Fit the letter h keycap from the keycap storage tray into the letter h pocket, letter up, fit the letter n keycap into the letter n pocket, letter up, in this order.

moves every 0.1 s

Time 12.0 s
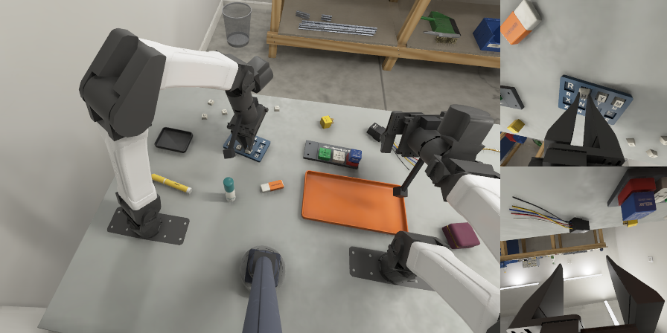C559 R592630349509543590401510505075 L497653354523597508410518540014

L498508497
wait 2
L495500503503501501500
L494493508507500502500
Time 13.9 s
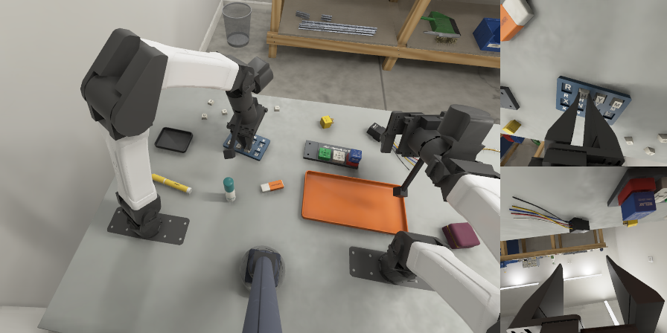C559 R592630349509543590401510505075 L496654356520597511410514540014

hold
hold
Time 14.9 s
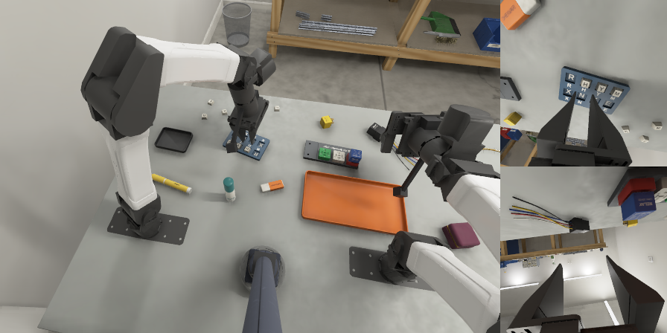C559 R592630349509543590401510505075 L498648360518597515408512536026

L517488542508477510500
L518499547507476511500
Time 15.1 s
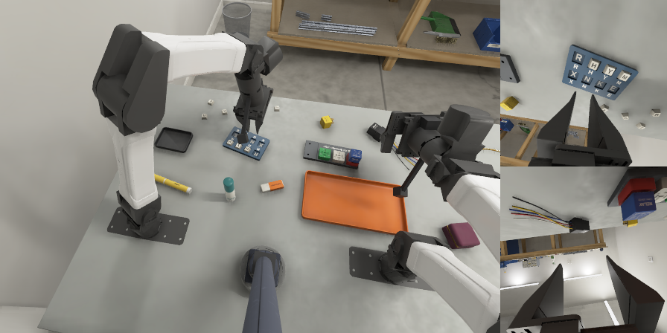C559 R592630349509543590401510505075 L502646366515597521404509528026

L521503550507477510500
L525505553508479509500
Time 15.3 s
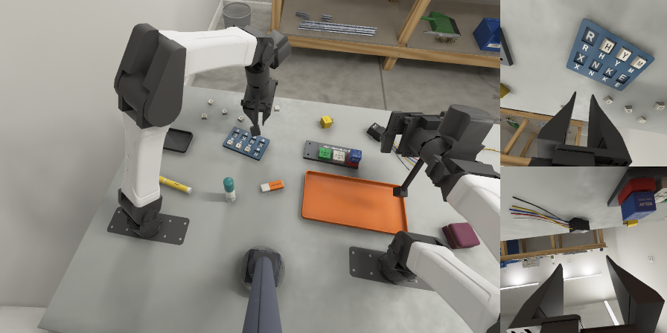C559 R592630349509543590401510505075 L506646374510596526402505519026

L527507552508481508500
L525510547507483507500
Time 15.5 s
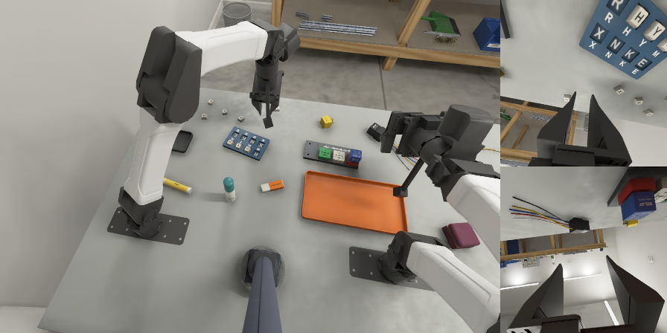C559 R592630349509543590401510505075 L512645383507595531401504511026

L520514539505486507500
L515516530504488507500
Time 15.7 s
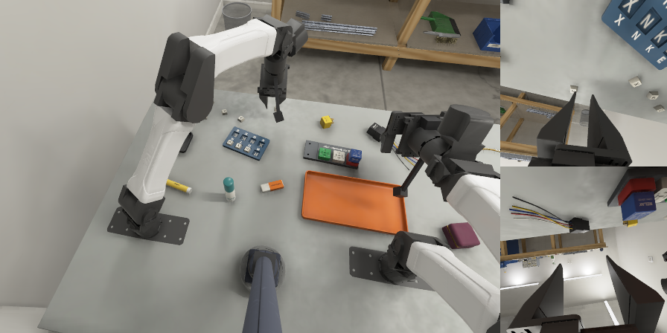C559 R592630349509543590401510505075 L516646390505593535400503505026

L512516524502490506500
L509515518502493505500
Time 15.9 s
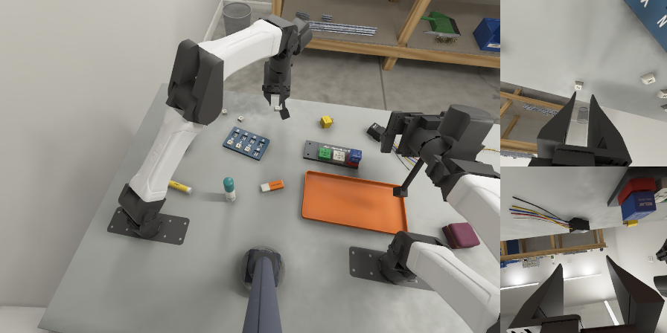C559 R592630349509543590401510505075 L519648395503593537400503501026

L507515513
L503513506
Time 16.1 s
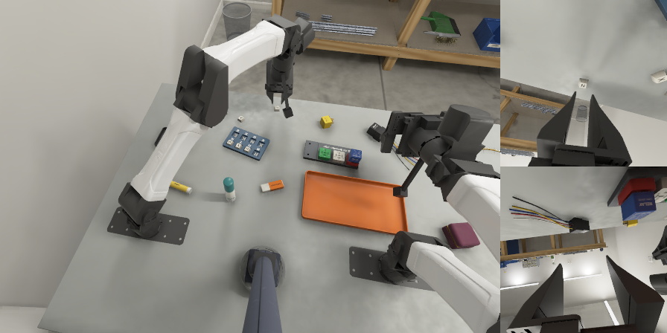C559 R592630349509543590401510505075 L521649397502592539400503500026

L501513502
hold
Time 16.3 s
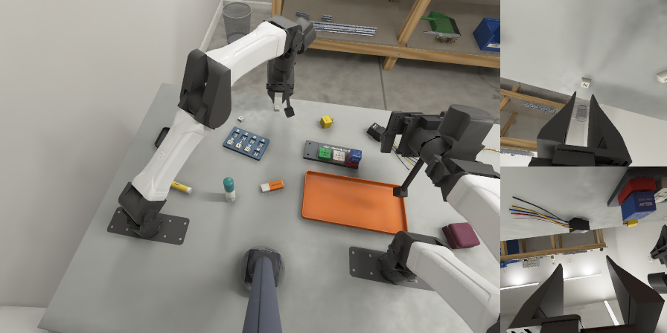C559 R592630349509543590401510505075 L522649398502592539400502499026

hold
hold
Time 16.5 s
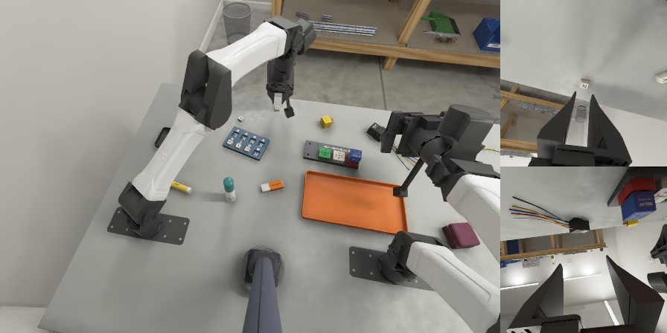C559 R592630349509543590401510505075 L521650398501592538400501499026

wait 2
L499508499
hold
